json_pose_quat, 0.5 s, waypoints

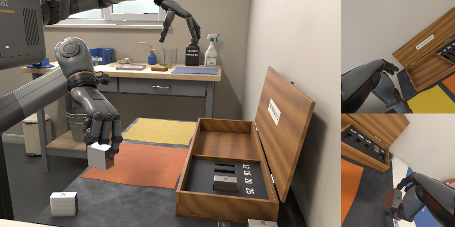R 437 -254 116, -8 -19 -98, 82 -57 4, 27, tips 15 15 123, 26 74 125, 6 44 65, -13 41 57. L 563 223 337, 0 0 -100, -100 0 0, 96, tips 17 13 122, 29 -106 123, 6 -107 125, -18 -107 121. Base. Camera 652 -824 368, -10 96 -27, 99 11 1
{"right": {"position": [0.437, -0.254, 0.116], "rotation": [0.066, 0.882, 0.458, -0.082], "gripper": 0.027, "thumb": [0.015, 0.015, 0.123], "index": [0.026, 0.074, 0.125], "middle": [0.006, 0.044, 0.065], "ring": [-0.013, 0.041, 0.057]}, "left": {"position": [0.563, 0.223, 0.337], "rotation": [0.001, 0.707, -0.707, 0.000], "gripper": 0.096, "thumb": [0.017, 0.013, 0.122], "index": [0.029, -0.106, 0.123], "middle": [0.006, -0.107, 0.125], "ring": [-0.018, -0.107, 0.121]}, "base": [0.000, 0.000, 0.000]}

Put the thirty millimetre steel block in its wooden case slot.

{"right": {"position": [0.556, -0.260, 0.118], "rotation": [0.073, 0.843, 0.528, -0.075], "gripper": 0.013, "thumb": [0.021, 0.044, 0.117], "index": [0.023, 0.047, 0.117], "middle": [0.006, 0.045, 0.063], "ring": [-0.013, 0.042, 0.057]}}
